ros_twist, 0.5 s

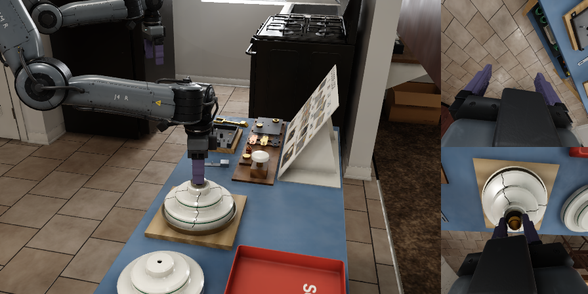R 452 -374 134, 0 0 -100, -47 -88 0, 35. L 589 271 266, 0 0 -100, 0 -100 0, 94. Base. Camera 45 -1206 684, 44 78 -45, 87 -49 1

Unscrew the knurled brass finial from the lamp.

right_twist: {linear: {x: 0.000, y: -0.001, z: 0.000}, angular: {x: -0.01, y: 0.00, z: -0.09}}
right_gripper: {position: 0.000}
left_twist: {linear: {x: 0.000, y: 0.000, z: 0.000}, angular: {x: 0.00, y: 0.00, z: 0.00}}
left_gripper: {position: 0.094}
cmd_vel: {linear: {x: 0.000, y: 0.000}, angular: {z: 0.000}}
